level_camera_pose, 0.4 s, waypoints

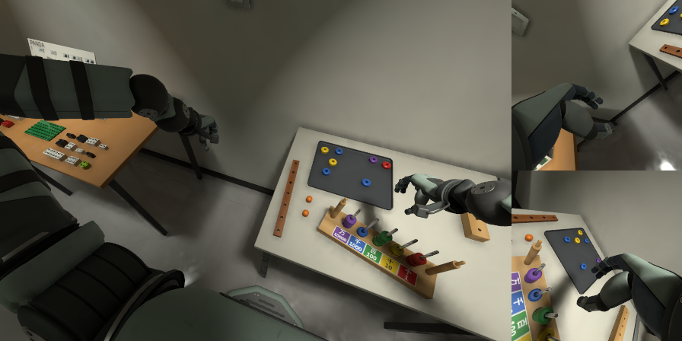R 378 473 246, 0 100 0, 10 0 99, 47, tips 13 9 105, 20 69 106, 5 67 105, -9 34 55. L -137 453 429, 0 100 1, -22 1 -97, 38, tips 13 -14 104, 20 -64 106, 5 -65 105, -8 -34 55. Base. Head 21 54. Camera 693, 0 81 58, 100 0 0
R594618312500600500510500599047t500500500i500500500m500500500r500500500 L466613357500600501478501403038t500500500i500500500m500500500r500500500 B500500500 E500500

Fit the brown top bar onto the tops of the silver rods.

R588621315500600501479499598042t500502500i500497500m500497500 Lr500501499 E499500
